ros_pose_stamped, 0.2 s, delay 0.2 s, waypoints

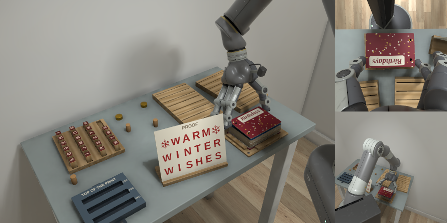R 241 -367 64, -22 36 -91, 84 55 1, 133, tips 0 -80 176, 30 111 167, 0 76 178, -30 112 166. Base. Camera 445 464 692, 5 -80 -60, -100 -4 -2
pose: {position: {x: 0.2414, y: -0.3674, z: 0.0640}, orientation: {x: -0.464, y: -0.859, z: -0.109, w: 0.186}}
gripper: {position: 0.1330}
thumb: {thumb_x: 0.0000, thumb_y: -0.0799, thumb_z: 0.1759}
index: {index_x: 0.0303, index_y: 0.1114, index_z: 0.1670}
middle: {middle_x: 0.0000, middle_y: 0.0764, middle_z: 0.1781}
ring: {ring_x: -0.0303, ring_y: 0.1125, ring_z: 0.1665}
base: {forward: 0.0000, left: 0.0000, turn_left: 0.000}

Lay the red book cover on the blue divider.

pose: {position: {x: 0.2395, y: -0.3695, z: 0.0580}, orientation: {x: -0.460, y: -0.861, z: -0.107, w: 0.187}}
gripper: {position: 0.1182}
thumb: {thumb_x: 0.0000, thumb_y: -0.0773, thumb_z: 0.1765}
index: {index_x: 0.0303, index_y: 0.1115, index_z: 0.1670}
middle: {middle_x: 0.0000, middle_y: 0.0727, middle_z: 0.1796}
ring: {ring_x: -0.0303, ring_y: 0.1121, ring_z: 0.1667}
base: {forward: 0.0002, left: 0.0000, turn_left: -0.001}
